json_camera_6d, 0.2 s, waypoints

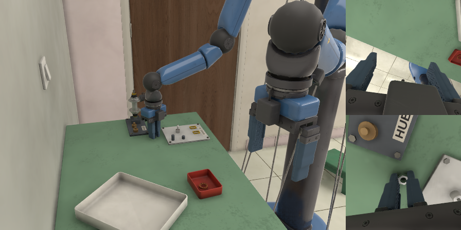R -75 78 1310, 0 91 41, 70 -30 65, 16. L 181 74 567, 0 91 42, -48 -36 80, 94. Base. Camera 631, 0 -91 -42
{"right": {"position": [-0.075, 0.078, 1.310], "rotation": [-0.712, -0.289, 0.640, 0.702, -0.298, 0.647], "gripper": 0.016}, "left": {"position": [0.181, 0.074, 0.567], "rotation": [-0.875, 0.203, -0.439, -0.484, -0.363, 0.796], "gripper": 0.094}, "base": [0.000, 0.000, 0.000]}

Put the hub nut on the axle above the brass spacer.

{"right": {"position": [-0.076, 0.060, 1.302], "rotation": [-0.742, -0.276, 0.611, 0.671, -0.310, 0.674], "gripper": 0.000}, "left": {"position": [0.181, 0.074, 0.567], "rotation": [-0.875, 0.203, -0.439, -0.484, -0.363, 0.797], "gripper": 0.094}, "base": [0.000, 0.000, 0.000]}
